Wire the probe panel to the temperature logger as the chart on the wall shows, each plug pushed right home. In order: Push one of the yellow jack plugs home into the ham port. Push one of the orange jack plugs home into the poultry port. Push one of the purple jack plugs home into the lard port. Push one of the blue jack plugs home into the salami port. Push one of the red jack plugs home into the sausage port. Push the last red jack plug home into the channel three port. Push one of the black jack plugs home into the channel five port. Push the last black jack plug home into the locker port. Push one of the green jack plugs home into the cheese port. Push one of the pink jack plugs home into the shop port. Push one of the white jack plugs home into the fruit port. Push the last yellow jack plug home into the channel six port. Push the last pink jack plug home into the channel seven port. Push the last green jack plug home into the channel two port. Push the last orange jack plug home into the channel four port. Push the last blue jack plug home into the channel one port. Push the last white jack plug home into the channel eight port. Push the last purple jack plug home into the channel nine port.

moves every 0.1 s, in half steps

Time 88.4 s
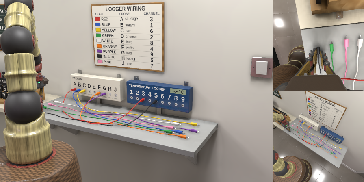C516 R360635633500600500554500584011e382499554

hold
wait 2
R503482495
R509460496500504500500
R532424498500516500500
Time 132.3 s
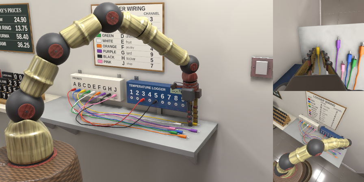C516 R558634576508599513453516413022e470513529

hold
hold
hold
hold
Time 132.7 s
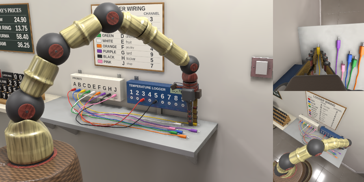C516 R558634576508599513453515413012e470513529

hold
hold
hold
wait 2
R496482500500498500500
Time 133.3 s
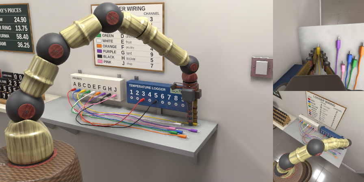C516 R558634576508599513453516413011e470513529

R493460501500494500500
R481428506498480499500
R465410512496464498500
R446422518495444497500
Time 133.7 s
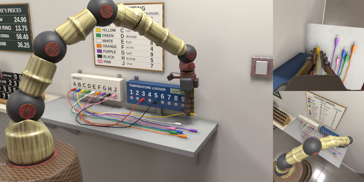C516 R553620578507599513471515406011e465507528

R434448525492428498500
R428476527492420498500
R428488529492418498500
R426496528490416497500
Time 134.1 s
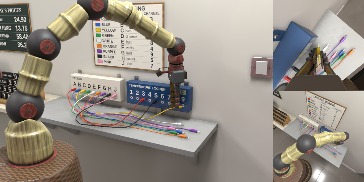C516 R539616584502599510528509404011e456501529

R426496528490416497500
R426496528492418498500
R429496525492422498500
R443496525492434498500
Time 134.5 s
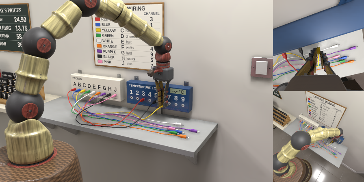C516 R524616590501600504576502435011e449498532

R458496526494448499500
R478496522497468501500
R492496512500486500500
R498498504
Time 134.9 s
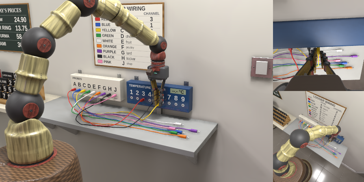C516 R520616594500600502587500452011e447498535

hold
R496496498500500500500
hold
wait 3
R500496504
